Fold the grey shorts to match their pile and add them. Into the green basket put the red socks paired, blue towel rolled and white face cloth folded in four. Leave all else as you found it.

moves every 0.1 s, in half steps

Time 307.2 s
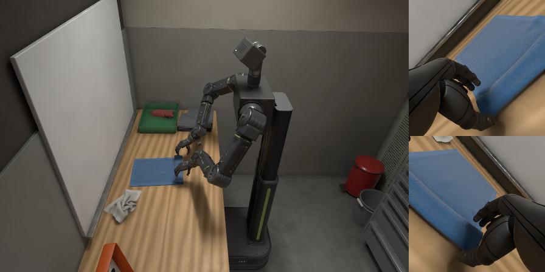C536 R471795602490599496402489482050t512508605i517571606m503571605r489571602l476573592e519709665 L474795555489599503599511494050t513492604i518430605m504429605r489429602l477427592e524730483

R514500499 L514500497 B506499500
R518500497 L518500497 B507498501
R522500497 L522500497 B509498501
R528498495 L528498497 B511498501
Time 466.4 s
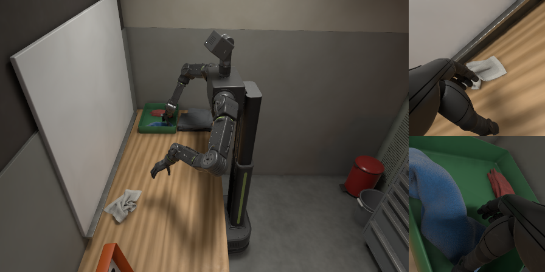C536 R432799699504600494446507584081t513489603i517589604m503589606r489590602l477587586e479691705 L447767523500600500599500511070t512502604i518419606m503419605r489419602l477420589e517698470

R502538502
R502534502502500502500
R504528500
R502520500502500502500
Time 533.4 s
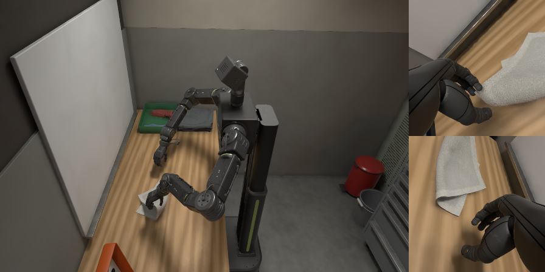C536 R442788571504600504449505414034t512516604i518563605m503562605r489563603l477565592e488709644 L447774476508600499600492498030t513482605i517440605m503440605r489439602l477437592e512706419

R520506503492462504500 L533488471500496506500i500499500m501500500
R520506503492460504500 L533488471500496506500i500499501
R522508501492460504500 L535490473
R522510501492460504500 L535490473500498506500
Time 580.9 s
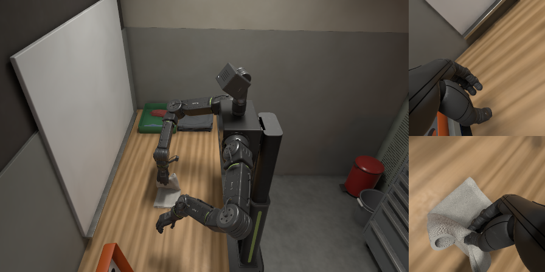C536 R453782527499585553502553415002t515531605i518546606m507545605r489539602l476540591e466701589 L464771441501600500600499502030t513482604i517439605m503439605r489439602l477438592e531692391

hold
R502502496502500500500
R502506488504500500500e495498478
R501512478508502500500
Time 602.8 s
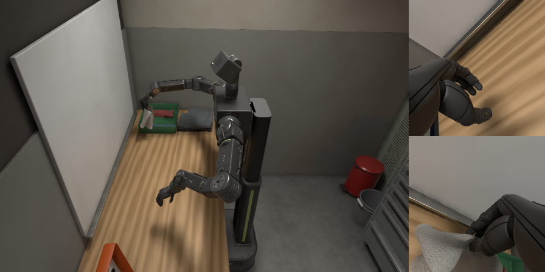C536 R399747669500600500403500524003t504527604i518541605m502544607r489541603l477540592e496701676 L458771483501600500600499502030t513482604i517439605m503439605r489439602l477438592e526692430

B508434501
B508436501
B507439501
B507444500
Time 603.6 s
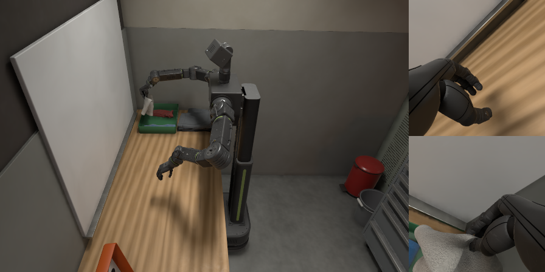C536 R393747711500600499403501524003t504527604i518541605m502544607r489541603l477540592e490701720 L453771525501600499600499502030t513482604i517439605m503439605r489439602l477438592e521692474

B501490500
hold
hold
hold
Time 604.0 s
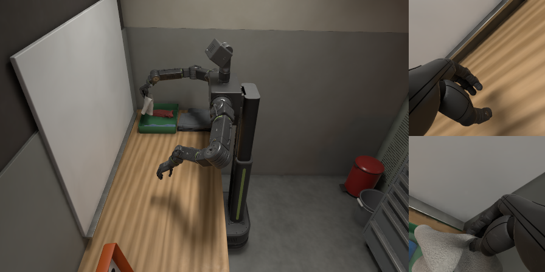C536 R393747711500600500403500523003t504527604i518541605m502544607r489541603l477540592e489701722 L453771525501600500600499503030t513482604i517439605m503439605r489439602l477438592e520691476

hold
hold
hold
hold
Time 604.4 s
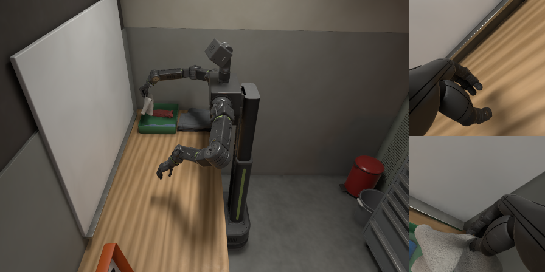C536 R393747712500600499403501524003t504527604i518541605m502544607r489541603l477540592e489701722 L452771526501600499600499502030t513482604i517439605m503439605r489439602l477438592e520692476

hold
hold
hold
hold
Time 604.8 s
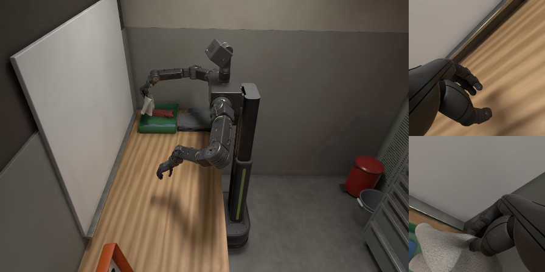C536 R393747712500600500403500524003t504527604i518541605m502544607r489541603l477540592e489701722 L453771526501600500600499502030t513482604i517439605m503439605r489439602l477438592e520692476

hold
hold
hold
hold
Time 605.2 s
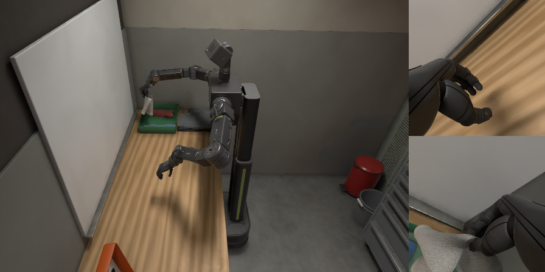C536 R393747712500600500403500524003t504527604i518541605m502544607r489541603l477540592e489701722 L452771526501600500600499502030t513482604i517439605m503439605r489439602l477438592e520692476

hold
hold
hold
hold
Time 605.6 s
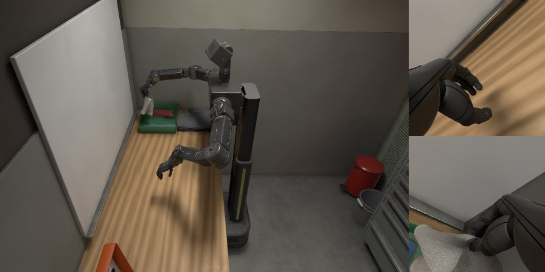C536 R393747712500600500403500524003t504527604i518541605m502544607r489541603l477540592e489701722 L452771526501600500600499502030t513482604i517439605m503439605r489439602l477438592e520692476

hold
hold
hold
hold
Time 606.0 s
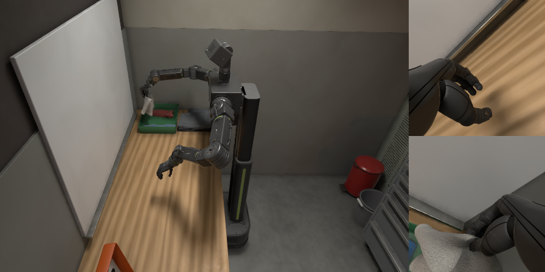C536 R393747712500600500403500524003t504527604i518541605m502544607r489541603l477540592e489701722 L452771526501600500600499502030t513482604i517439605m503439605r489439602l477438592e520692476

hold
hold
hold
hold
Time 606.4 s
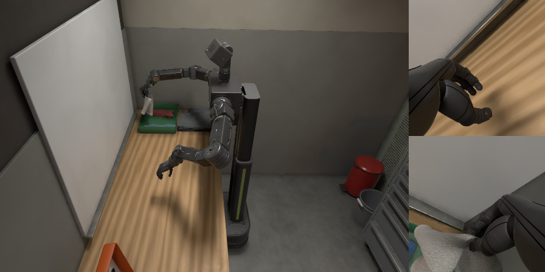C536 R393747712500600500403500524003t504527604i518541605m502544607r489541603l477540592e489701722 L452771526501600500600499502030t513482604i517439605m503439605r489439602l477438592e520692476

hold
hold
hold
hold
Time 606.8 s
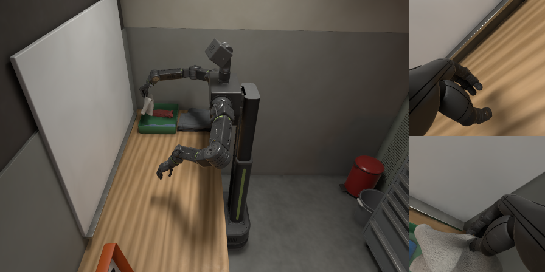C536 R393747712500600500403500524003t504527604i518541605m502544607r489541603l477540592e489701722 L452771526501600500600499502030t513482604i517439605m503439605r489439602l477438592e520692476

hold
hold
hold
hold
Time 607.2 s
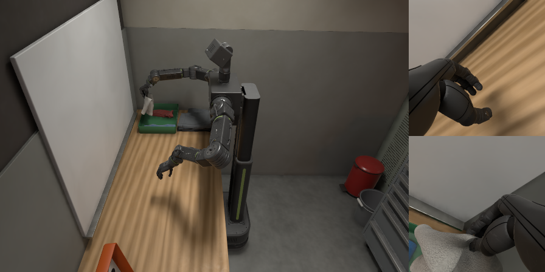C536 R393747712500600500403500524003t504527604i518541605m502544607r489541603l477540592e489701722 L452771526501600500600499502030t513482604i517439605m503439605r489439602l477438592e520692476

hold
hold
R502504506
R499512514
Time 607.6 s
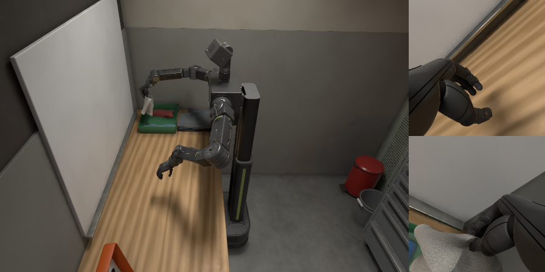C536 R393748712500600500403500524003t504527604i518541605m502544607r489541603l477540592e489701722 L452771526501600500600499502030t513482604i517439605m503439605r489439602l477438592e520692476

R497522524
R495528530500500502500
R495534532
R497536530
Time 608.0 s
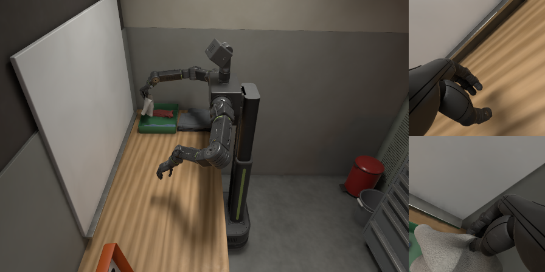C536 R391753717500600499403500523003t504527604i518541605m502545607r489541603l477540592e489702722 L452771526501600500600499502030t513482604i517439605m503439605r489439602l477438592e520692476

R499538526502502502500
R499538522
R499538516
R502540512502500502500
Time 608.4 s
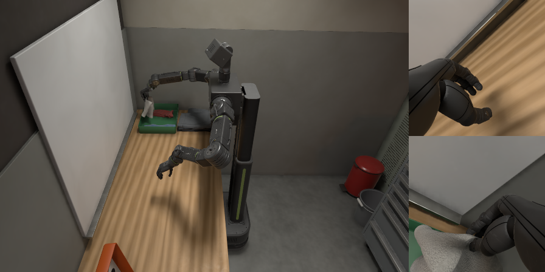C536 R391760721499600500403499524003t504527604i518541605m502545607r489541603l477540592e489705721 L453771526501600500600499502030t513482604i517439605m503439605r489439602l477438592e520692476

R502542508502500504500
R504542504
R504544502500500504500
R504546502500500504500
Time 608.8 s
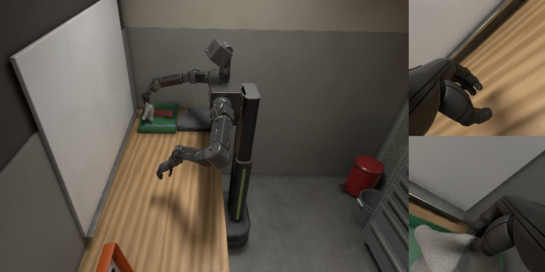C536 R391767722497600500403497524003t504527604i518541605m502545607r489541603l477540592e488708719 L453771526501600500600499502030t513482604i517439605m503439605r489439602l477438592e520692476

R506546500502500506500
R506544500
R512538500502500506500
R520534501502502506500
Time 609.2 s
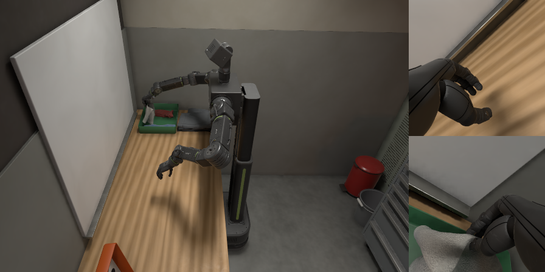C536 R392775722494600501403494524003t504527604i518541605m502545607r489541604l477540592e489711718 L452771526501600500600499502030t513482604i517439605m503439605r489439602l477438592e520692476

R532532499502502508500
R538530500502500508500
R542530500502500508500
R542528500502500506500m503484491
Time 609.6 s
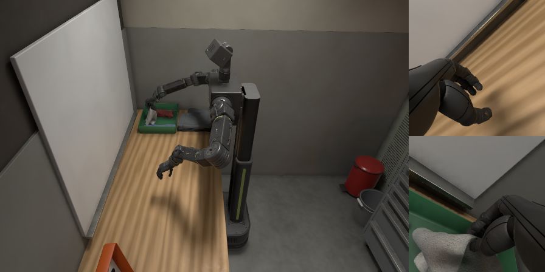C536 R398780722490599503403490524003t504527604i518541605m502545607r489542604l477540592e494712720 L453771526501600500600499502030t513482604i517439605m503439605r489439602l477438592e520692476

R542528500502500508500
R540526500502500508500
R538524502500500508500
R536520499500500506500
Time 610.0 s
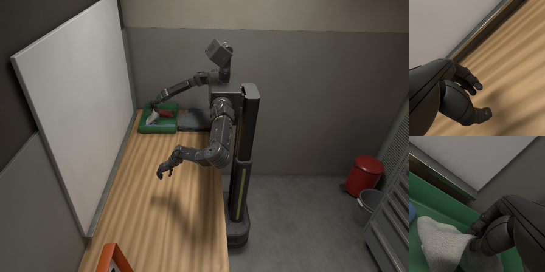C536 R404785722486599503404485524003t504527604i518541605m502545607r489542604l477540592e500713723 L453771526501600500600499502030t513482604i517439605m503439605r489439602l477438592e520692476

R530518499500500506500
R524512501
hold
R508502498
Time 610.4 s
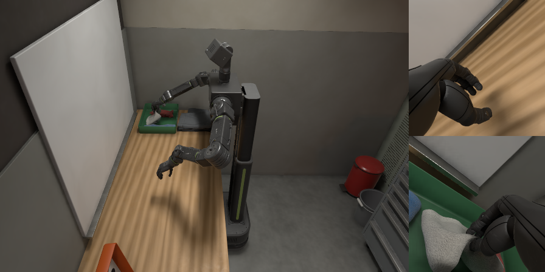C536 R407787722484599503404483523003t504527604i518541605m502545607r489542604l477540592e503714724 L453771526501600500600499502030t513482604i517439605m503439605r489439602l477438592e520692476

hold
hold
hold
R506502498502500502500
R510508498502500504500
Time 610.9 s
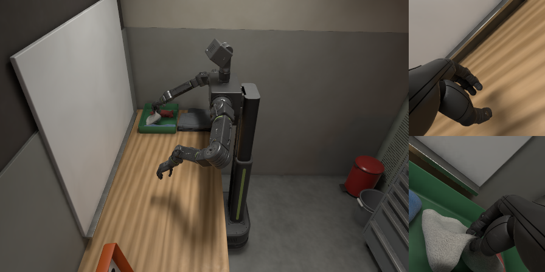C536 R407787722483599504404483523003t504527604i518541605m502545607r489542604l477540592e504714724 L452771526501600500600499502030t513482604i517439605m503439605r489439602l477438592e520692476

R516514497
R520518495502500504500
R524520495502500506500e514510501
R526522495
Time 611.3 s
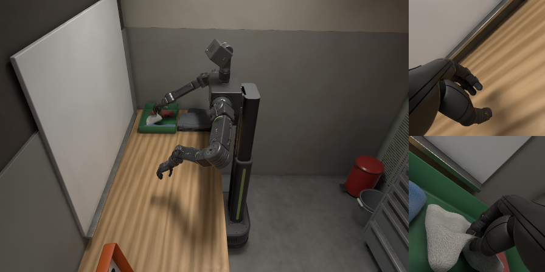C536 R410790721481598505405480523003t504527604i518541605m502545607r489542604l477540592e506716724 L453771526501600500600499502030t513482604i517439605m503439605r489439602l477438592e520692476

R526522497502500506500
R526522497
R524522497502502506500
R526522499
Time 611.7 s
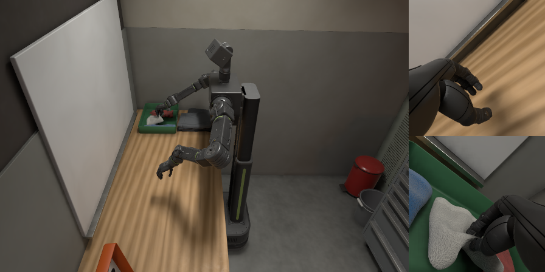C536 R414794721478597506405477523003t504527604i518541605m502545607r489542604l477540592e509718724 L453771526501600500600499502030t513482604i517439605m503439605r489439602l477438592e520692476

R526522499502500504500
R526522501502500504500
R524522499
R526522499500500504500
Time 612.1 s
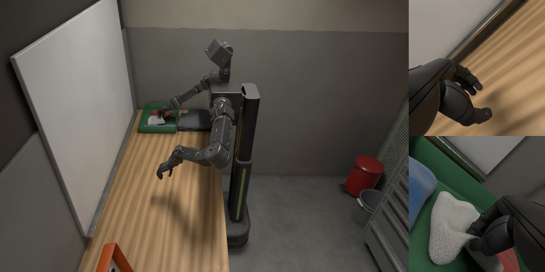C536 R418798721476597506406475523003t504527604i518541605m502545607r489542604l477540592e513721723 L453771526501600500600499502030t513482604i517439605m503439605r489439602l477438592e520692476

R526520501500500504500
R528516501
R530514501502498502500
R532514501502496502500
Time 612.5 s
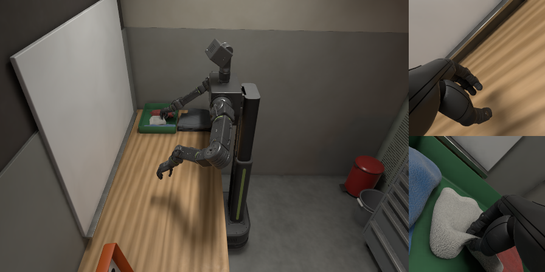C536 R423801721475597507406474522003t504527604i518541605m502545607r489542604l477540592e517723722 L453771526501600500600499502030t513482604i517439605m503439605r489439602l477438592e520692476

R530512503
R528510505500496500500
R524508505
R518506503
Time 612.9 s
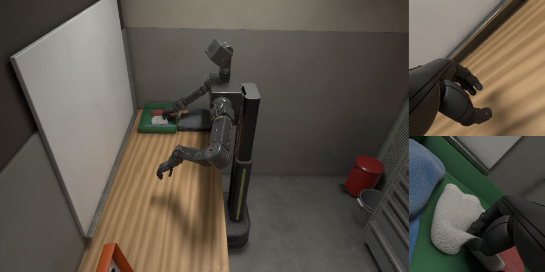C536 R427803722474596506406474520003t504527604i518541605m502545607r489542604l477540592e520723722 L453771526501600500600499502030t513482604i517439605m503439605r489439602l477438592e520692476

R512504502500498500500
hold
hold
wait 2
R502498500500502500500
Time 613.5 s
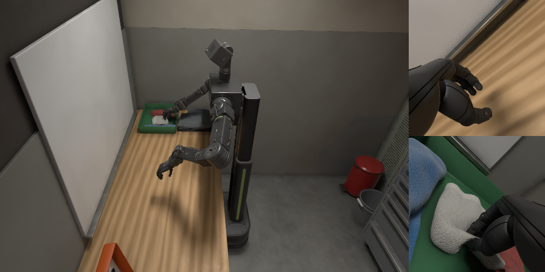C536 R428803722474596506406473519003t504527604i518541605m502545607r489542604l477540592e522723723 L453771526501600500600499502030t513482604i517439605m503439605r489439602l477438592e520692476

R500492498498504498500
R496484498498506498500
R492478498498508496500
R490472498498508498500
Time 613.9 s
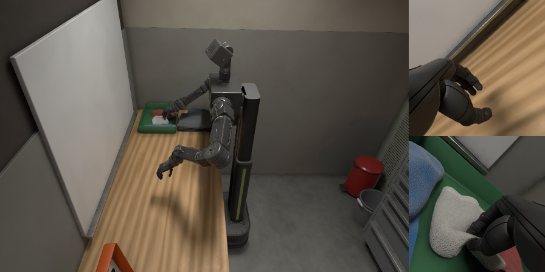C536 R427801722475597506406475522003t504527604i518541605m502545607r489542604l477540592e521721724 L453771526501600500600499502030t513482604i517439605m503439605r489439602l477438592e520692476

R490470496498508496500
R492472498498508498500
R494474498500508498500
R496480498500506498500
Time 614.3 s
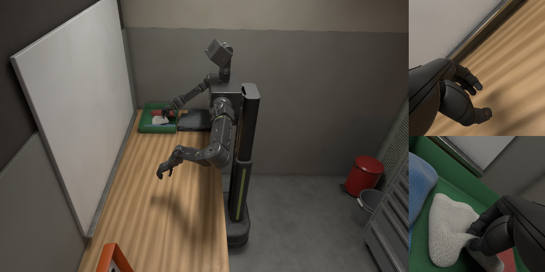C536 R425796721477597506407477527003t504527604i518541605m502545607r489542604l477540592e519718725 L452771526501600500600499502030t513482604i517439605m503439605r489439602l477438592e520692476

R498484498500504498500
hold
R500494500
hold
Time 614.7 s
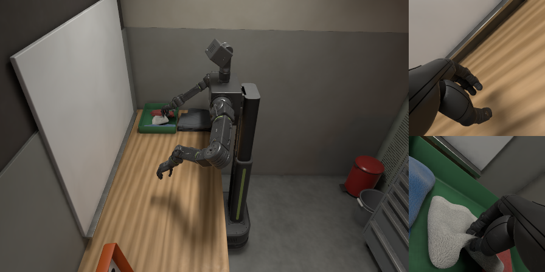C536 R425795721479597507407478528003t504527604i518541605m502545607r489542604l477540592e518717726 L453771526501600500600499502030t513482604i517439605m503439605r489439602l477438592e520692476

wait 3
R502498498
hold
hold
R500498498
hold
hold
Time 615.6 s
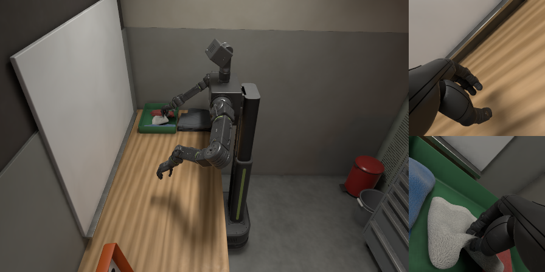C536 R425794721479597507407478528003t504527604i518541605m502545607r489542604l477540592e518717726 L452771526501600500600499502030t513482604i517439605m503439605r489439602l477438592e520692476

hold
Ri498491496
Ri499508502
hold
Ri501508501
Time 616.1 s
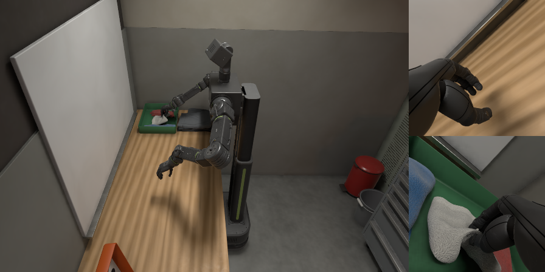C536 R425794721478597507407477528003t510535603i517554608m501548608r489540603l477540592e518717726 L453771526501600500600499502030t513482604i517439605m503439605r489439602l477438592e520692476

Ri500508501
Ri500508500
Ri500508500
Ri501508500
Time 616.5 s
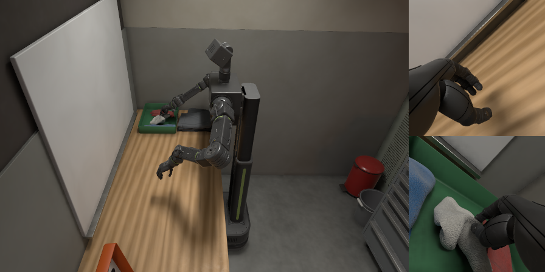C536 R425794721478597507407477528000t518551597i517568609m501545608r491534600l477540592e518717726 L453771526501600500600499502030t513482604i517439605m503439605r489439602l477438592e520692476

Ri501508499
Ri501508499
Ri501508498
Ri501507498
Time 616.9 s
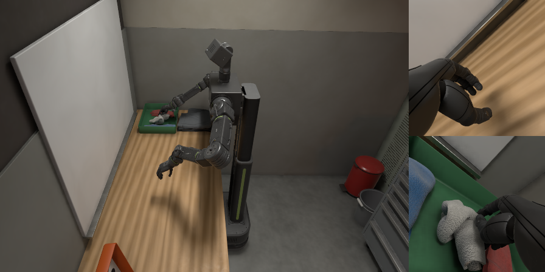C536 R425794721478597507407477528000t519562588i517581607m504533601r491534600l477540592e518717726 L453771526501600500600499502030t513482604i517439605m503439605r489439602l477438592e520692476

Ri501503499
Ri501502500
hold
Ri501500500
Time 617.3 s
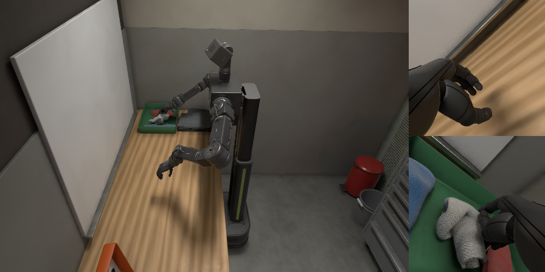C536 R425794721478597507407477528000t518568583i518585606m505530599r491533600l477540592e518717726 L453771526501600500600499502030t513482604i517439605m503439605r489439602l477438592e520692476

Ri500497501
Ri500495501
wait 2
Ri500494501
hold
Ri500494500
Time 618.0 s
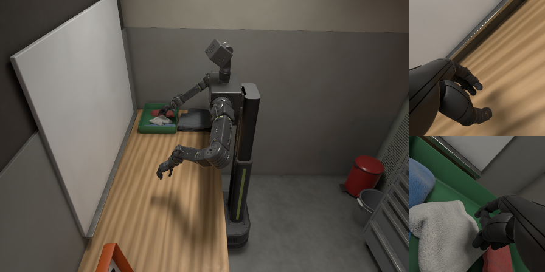C536 R425794721478597507407477528000t518569582i518580606m505529598r491533600l477540592e518717726 L453771526501600500600499502030t513482604i517439605m503439605r489439602l477438592e520692476

R504494500498502498500t496473518i500481500m498524507r498522503l498512501
R506486498498506496500t494448522i500485499m498534507r498528503l499526500
R510472496496512492500t496452519i500494499m499534505r499529502l499524500
R514462497496518490500t498464507r501516500
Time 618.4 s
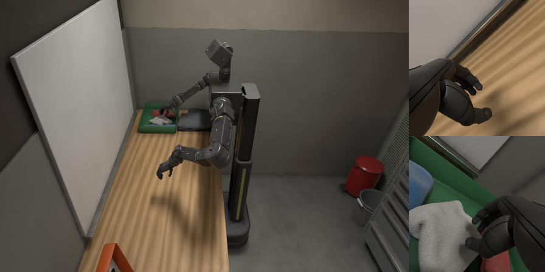C536 R426792720481598506408481533029t513523604i518566606m503563605r489563603l476564593e518715727 L452771526501600500600499502030t513482604i517439605m503439605r489439602l477438592e520692476

R516458495495522486500r501509499l501509499
R518460493495524484500e489462514
R518466493493524484500r500502500
R518472493493524486500
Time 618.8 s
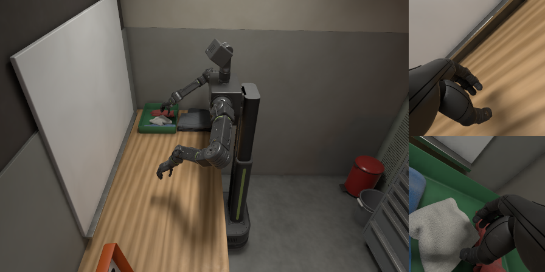C536 R429786719491599504412490546044t512511605i518568605m503568605r490568602l477570592e517709729 L453771526501600500600499502030t513482604i517439605m503439605r489439602l477438592e520692476

R518480493490524488500
R516482493490524488500
R516484493490524488500
R518484493490524488500
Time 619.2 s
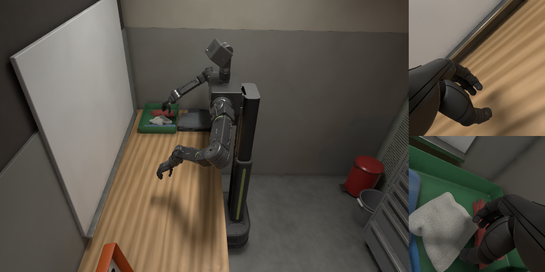C536 R431783718498600500419499558045t512511605i518568605m503568605r490568602l477570592e516707730 L453771526501600500600499502030t513482604i517439605m503439605r489439602l477438592e520692476

R518486491490524490500
R518488491492524490500
R516490491492524490500
R514492491492522490500
